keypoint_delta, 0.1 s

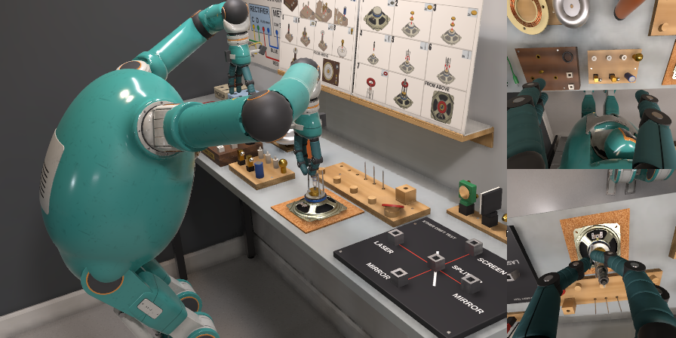R 77 583 1342, -1 100 0, -37 0 93, 18, tips 0 -8 145, 12 6 145, -12 49 146. L -78 484 1701, 0 100 0, 37 0 -93, 126, tips 0 75 145, 12 -74 147, -12 -74 147. Base. Camera 1527, -4 39 92, 99 10 0

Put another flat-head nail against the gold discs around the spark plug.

R499506503502500504505500496t500500499i500499500m500500500 L500500500
